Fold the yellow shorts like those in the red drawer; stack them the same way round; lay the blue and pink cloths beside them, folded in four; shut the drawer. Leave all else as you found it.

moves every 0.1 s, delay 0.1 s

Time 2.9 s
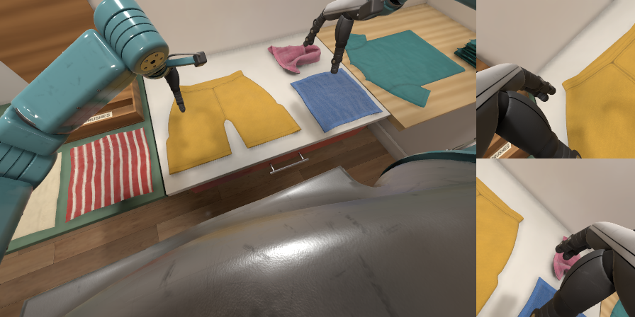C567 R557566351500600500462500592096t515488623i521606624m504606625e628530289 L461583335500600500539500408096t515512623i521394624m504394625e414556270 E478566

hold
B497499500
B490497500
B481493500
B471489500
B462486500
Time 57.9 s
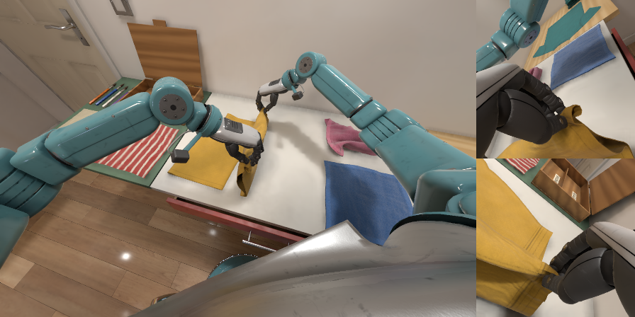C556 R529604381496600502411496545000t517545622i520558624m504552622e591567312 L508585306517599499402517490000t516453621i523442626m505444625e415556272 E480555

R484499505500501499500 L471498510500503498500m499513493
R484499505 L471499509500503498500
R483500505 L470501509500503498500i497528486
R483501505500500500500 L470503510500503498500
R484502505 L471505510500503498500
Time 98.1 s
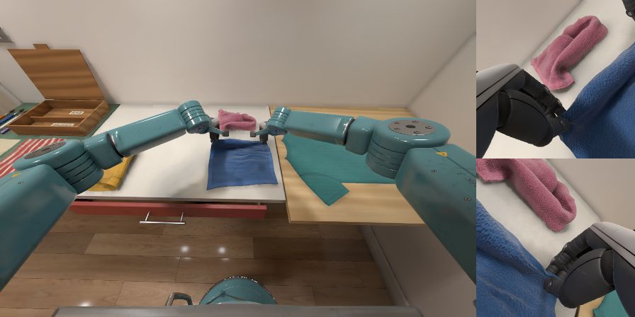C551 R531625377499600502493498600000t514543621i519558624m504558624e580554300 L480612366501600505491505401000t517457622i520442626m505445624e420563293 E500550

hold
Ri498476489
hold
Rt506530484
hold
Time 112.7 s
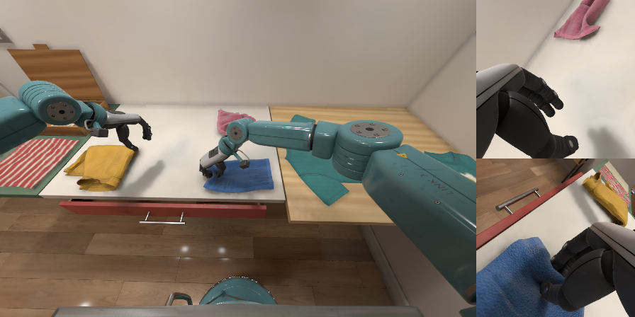C551 R482624331503600500400503493009t515537622i520558623m504563624e563556301 L423593342500600499467499406040t515481624i521426625m504426625e377548258 E500550

R501504500t504527488i499482493m501491497
Rt504528486i499481492m501491497
Rt504529485i499480491m501491497
R502504500t504530484i498478490m500490496
R502505499m500490496
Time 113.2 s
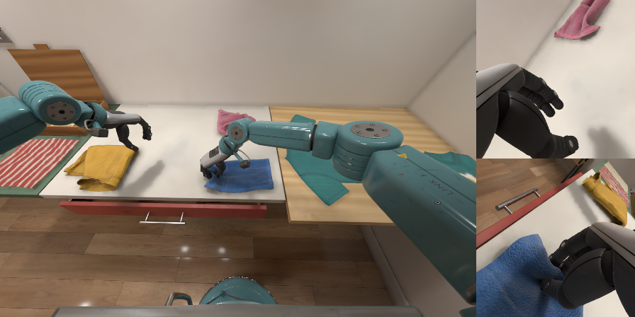C551 R482625331502600500400502493003t517540622i525558624m505559623e564557301 L423593342500600499467499406040t515481624i521426625m504426625e377548258 E500550

Rm500490496
R502505499t502530484i494478490m500490496
Rt502531484m500490496
Ri495477490
Ri497476489m501489496
R502505500t504531483i498475488
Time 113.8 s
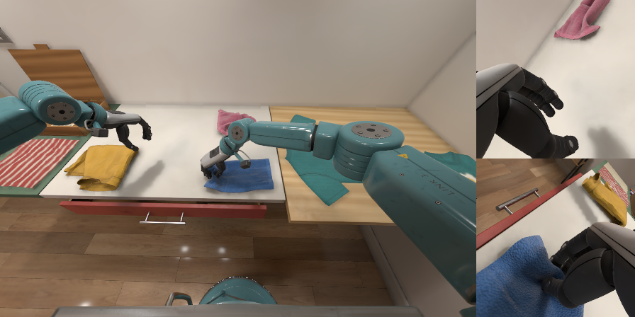C551 R482624331502600500400502493002t516541622i521558625m504557624e564557301 L423593342500600499467499406040t515481624i521426625m504426625e377548259 E500550

Rt505532483m501488495
Ri498474488
hold
R500500500500500500500
R502499500t504533482i497474487m500488494
R505498500500500501500m500488494
R507492500500500502500
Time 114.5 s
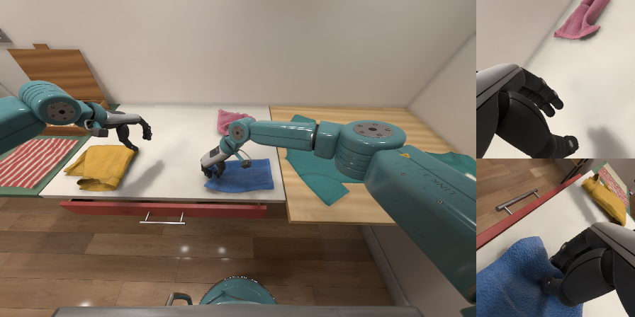C551 R483624331502600500400502493002t516540623i522557626m504556624e565556300 L423593342500600499467499406040t515481624i521426625m504426625e377548258 E500550

R508486500500500503500
R509481500499500504500
R512479500499500504500
R515479501500500505500
R517480501500501505500
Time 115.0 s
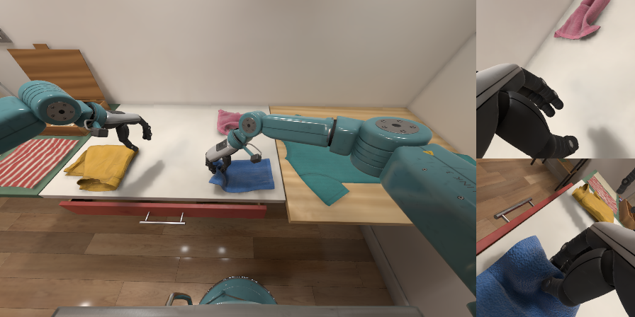C551 R488615331495600500400495493001t516541623i522558626m504556624e573554301 L423593342500600499467499406040t515481624i521426625m504426625e377548258 E500550

R519483501499501505500
R520484501499500504500t505534482e523494496
R521488501499500504500i497473487e522496495
R521489501500500505500
R522493501500500505500t504534481i497472486m501488494
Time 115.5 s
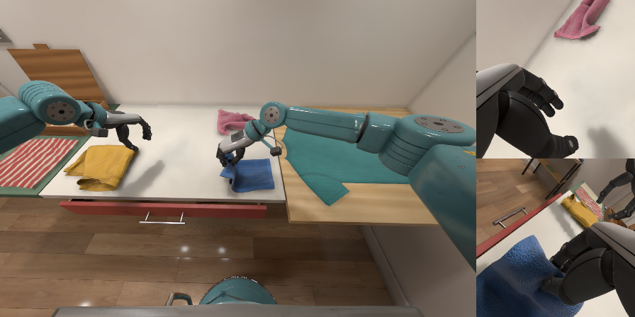C551 R498607332487599500401487494000t516542623i522558626m504556624e585552298 L423593342500600499467499406040t515481624i521426625m504426625e377548258 E500550

R523496501499500504500t504534481
R523498501499500504500
R523501501500500505500
R523504501500500505500
R522507501499500505500
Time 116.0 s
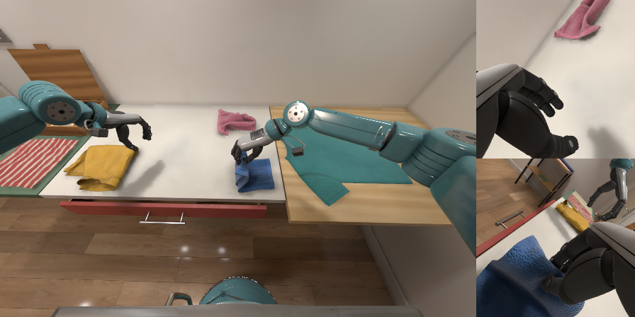C551 R509606332478598499403478495000t516542623i522558626m504556624e597555293 L423593342500600499467499406040t515481624i521426625m504426625e377548258 E500550

R520510501499500504500i497471486e513508490
R519513501500500504500m501487494e512509490
R518515501500500504500e510512490
R516517501500500505500e508514490
R513517501499501505500i497471485
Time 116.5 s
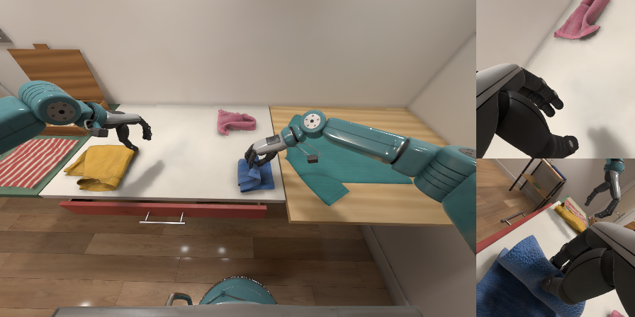C551 R519611333471596499405471495000t516542623i522558626m503554624e604560288 L423592342500600499467499406040t515481624i521426625m504426625e377548258 E500550

R511516500499501504500
R509515500500500503500
R507514500500500502500
R504511500500500502500
R502508500500500502500
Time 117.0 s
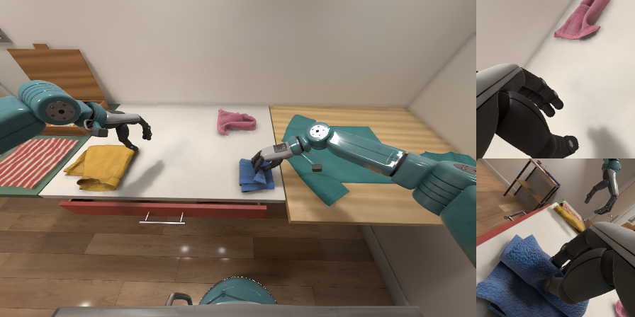C551 R524619333465593498407464496000t516542623i522558627m503554624e606567284 L423592342500600499467499406040t515481624i521426625m504426625e377548258 E500550

R501505500t504534481
hold
hold
R501499501500500498500
R502497501500501497500t503522489i498480491m502495497
R502497500500501497500t500500498i499498497m501507500
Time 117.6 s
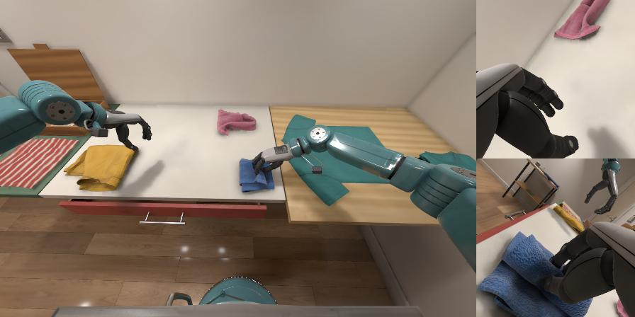C551 R524620333464593498407464496000t516542623i522558627m503554624e605568283 L423592342500600499467499406040t515481624i521426625m504426625e377548258 E500550

R503499499500501497500t499483501i498510499m501515501
R504499500500501497500t498480502i498512499m501516501
R504498500500501497500t499480502i498512500m501512501
R504499500500501496500t500491501i499505500m500504501
R505499500500501496500t500499500
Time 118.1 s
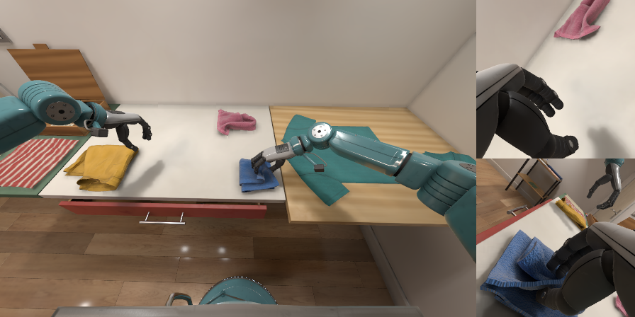C551 R526619333469595499405469497031t515524624i521570625m504570625e607565284 L423592342500600499467499406040t515481624i521426625m504426625e377548258 E500550

R506499500500501497500i501498500m500499500
R507499500500501497500
R507499500500501497500
R507498500500501496500
R508498500500501496500
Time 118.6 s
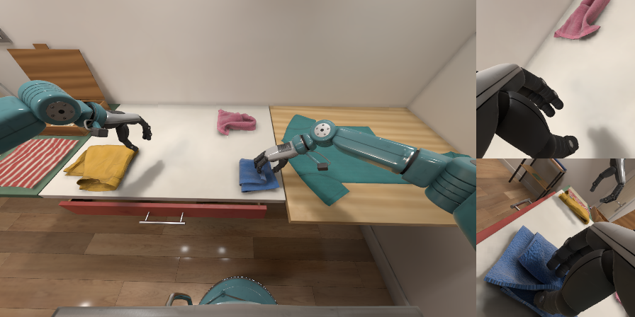C551 R529619333475597500403475499032t515523624i521570625m504570625e609563283 L423592342500600499467499406040t515481624i521426625m504426625e377548258 E500550

R509496500500501497500
R510495500500501497500
R509492500500501497500e505488500
R508488500500501497500
R508485500500501496500
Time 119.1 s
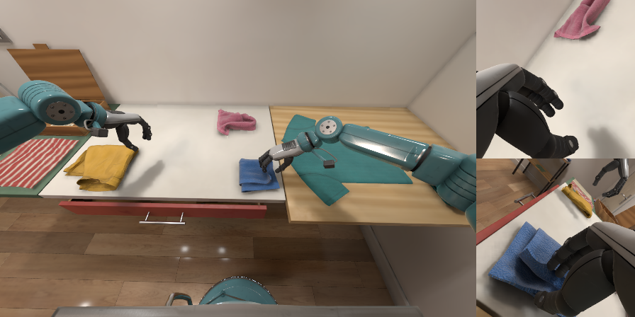C551 R534617333481598500402481501032t515523624i522570625m504570625e611559283 L423592342500600499467499406040t515481624i521426625m504426625e377548258 E500550

R506482500500501496500
R504480500500500497500
R503486500
hold
hold
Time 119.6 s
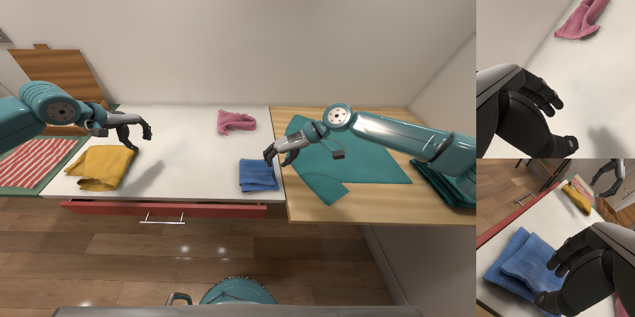C551 R537608333486599501401486502032t515523624i522570625m504570625e614553283 L423593342500600499467499406040t515481624i521426625m504426625e377548258 E500550

hold
hold
hold
R499500499
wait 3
R497497501499504499500
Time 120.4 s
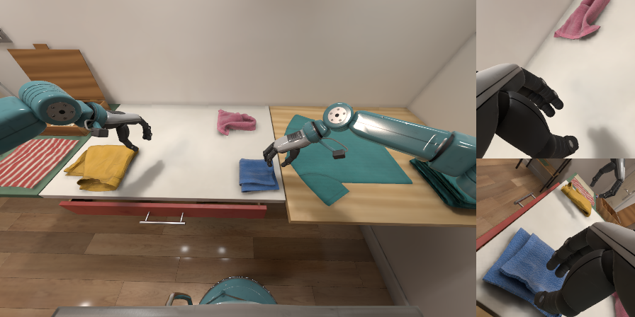C551 R537608333486599501401486502032t515523624i522570625m504570625e614553283 L423593342500600499467499406040t515481624i521426625m504426625e377548258 E500550

R492494501499509499500i500501500m500501500
R487490501500514499500
R484488501500517498500t500499500
R482487503499519498500
R480488503499520499500i500501500m500501500e494481508
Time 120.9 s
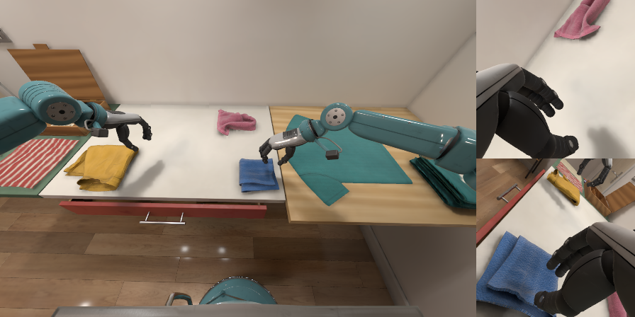C551 R533605334489599502403488520033t515523624i522571625m504571625e614549283 L423593342500600499467499406040t515481624i521426625m504426625e377548258 E500550

R480489503499520499500
R480491504499520498500t500499500
R478494504499520498500
R478496504499520498500
R477497505499520499500
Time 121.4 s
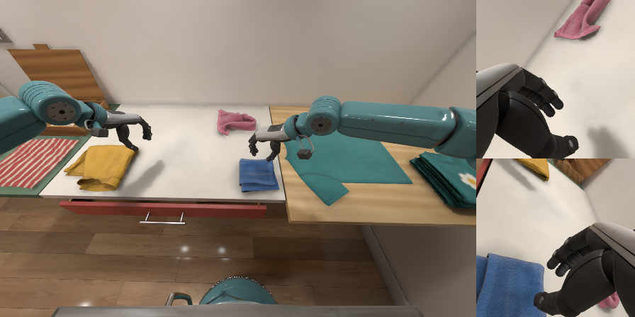C551 R522600335493600504415492552035t515522624i522572625m504572626e609541288 L423593342500600499467499406040t515481624i521426625m504426625e377548258 E500550

R477498506500520500500
R476500506500520500500
R475500506500520500500
R474501507500520500500
R473501508500520500500
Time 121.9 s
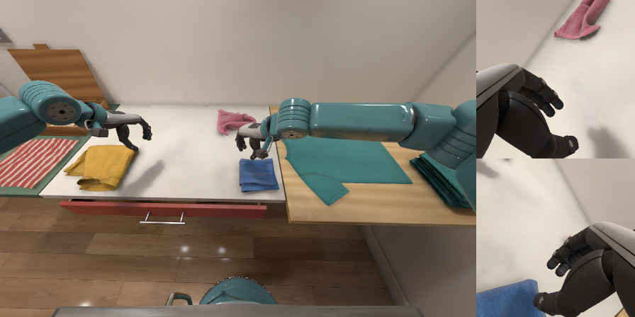C551 R510599338496600505438494579036t515522624i522572625m504572626e597543295 L423593342500600499467499406040t515481624i521426625m504426625e377548258 E500550

R472502508500519500500e461501513
R472502509500519500500
R471502509500520499500
R471503509499519499500
R473503509500517500500
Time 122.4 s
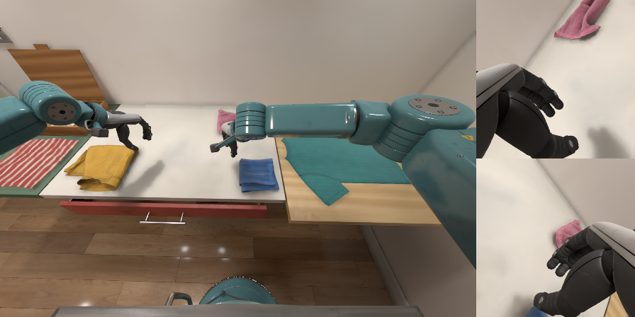C551 R496600343498600505470495595036t515522624i522572625m504572626e576545302 L423593342500600499467499406040t515481624i521426625m504426625e377548258 E500550

R477504508500514500500
R482503506500511500500
R487502505500508500500
R494501503501504500500
hold
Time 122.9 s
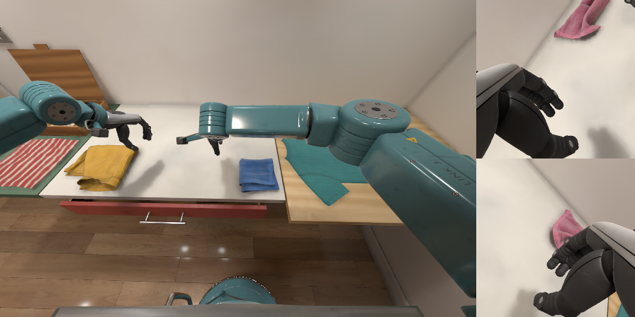C551 R485602346500600504493496600036t515522624i522572625m504572626e558547302 L423593342500600499467499406040t515481624i521426625m504426625e377548258 E500550

R500500500
hold
hold
B503502497
B510510489
B521519477
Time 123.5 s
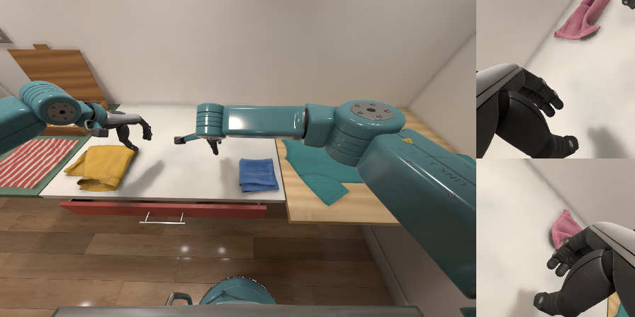C551 R484602347500600505494495600036t515522624i522572625m504572626e557547302 L423593343500600499467499406040t515481624i521426625m504426625e377548259 E500550

B532528465
B539534457
R500501501 B543538454
B543538454
B540535456
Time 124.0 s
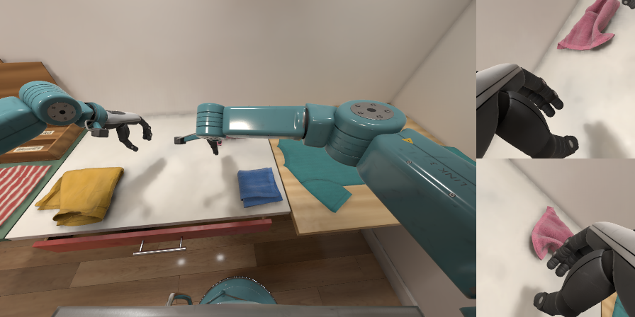C551 R484602347500600505494495600036t515522624i522572625m504572626e557547302 L423593342500600499467499406040t515481624i521426625m504426625e377548258 E500550

B534529463
B525521473
B513512485
hold
hold
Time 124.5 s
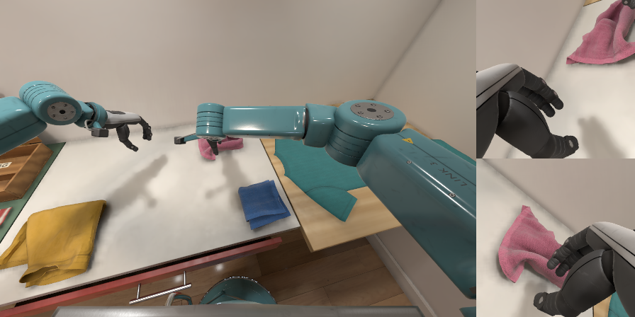C551 R484602346500600505494495600036t515522624i522572625m504572626e557547301 L423593342500600499467499406040t515481624i521426625m504426625e377548258 E500550

hold
hold
hold
hold
R495503503500501500500
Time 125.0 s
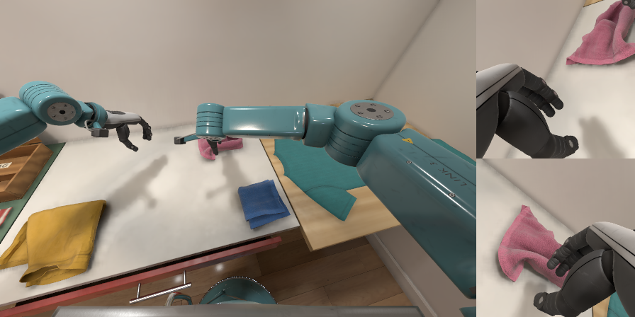C551 R484602347500600505494495600036t515522624i522572625m504572626e557547302 L423593342500600499467499406040t515481624i521426625m504426625e377548258 E500550

R490507506e487509497
R485512509501502500500e480516495
R483515510502503500500e476516493
R483519510501503500500
R486520509501503501500
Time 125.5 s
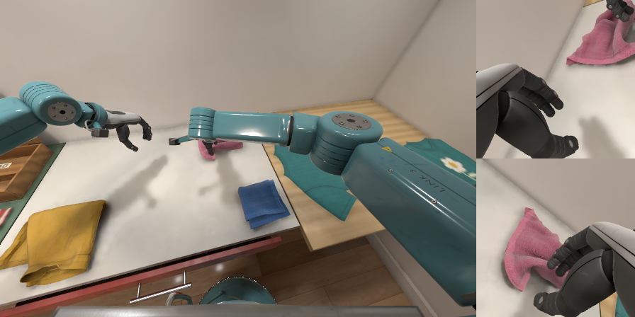C551 R479606350500600506497494600036t515522624i522572625m504572626e549552300 L423593342500600499467499406040t515481624i521426625m504426625e377548258 E500550

R491522506501503501500
R494522504501503500500
R496521503501502500500e489517492
R498520502
R499516501
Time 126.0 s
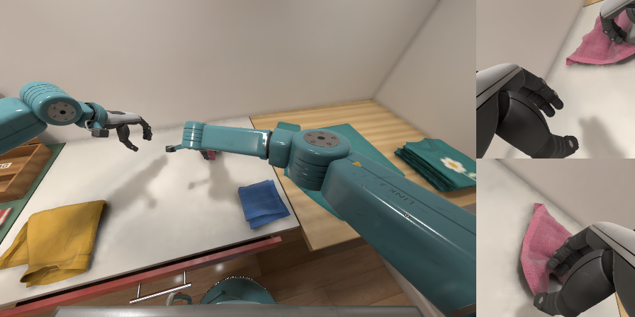C551 R474617353500600507502493600036t515522624i522572625m504572626e540559296 L423593342500600499467499406040t515481624i521426625m504426625e377548258 E500550

R499511500
R500506500
hold
R500500500500501500500
R500500500
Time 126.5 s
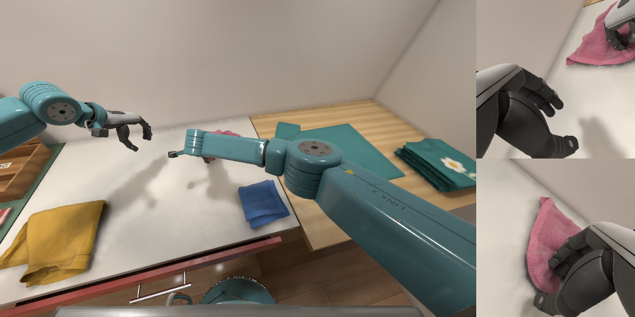C551 R474622353500600507502493600036t515522624i522572625m504572625e539562294 L423593342500600499467499406040t515481624i521426625m504426625e377548258 E500550

hold
R500501500
R500503500
R500505500
R500506500
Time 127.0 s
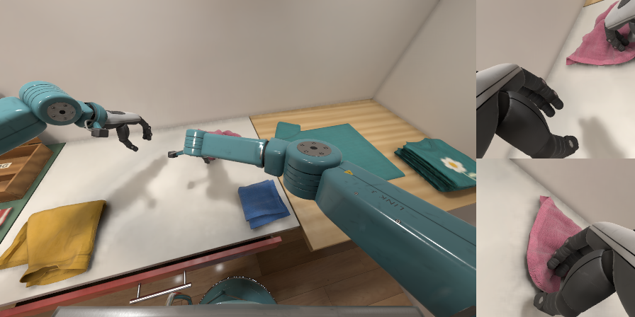C551 R474623353500600507503493600036t515522624i522572625m504572625e538562294 L423593342500600499467499406040t515481624i521426625m504426625e377548258 E500550

R500505500
R500505500
R500505500
R500505500
Rm500501500
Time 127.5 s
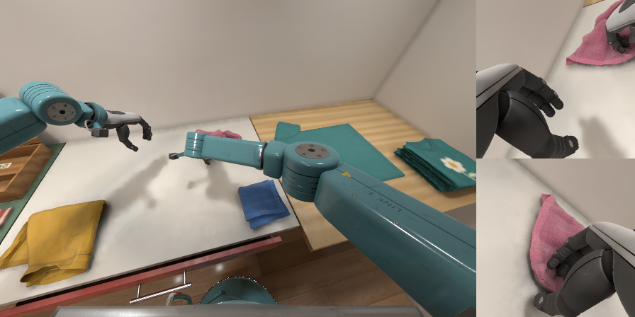C551 R473624354500600507503493600035t515521624i522572625m504572625e537563293 L423593343500600499467499406040t515481624i521426625m504426625e377548259 E500550

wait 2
Rt501500500m500501501
hold
Ri499501500
Rm500502501
Rt501502500i500498500m500499501
Rt501505499i500496499
R500504501499500500500t502513497i500491498m500497499
R500504501498500500500t502524493i499485496m500493498
R500503500t502524492i499484496m500492498
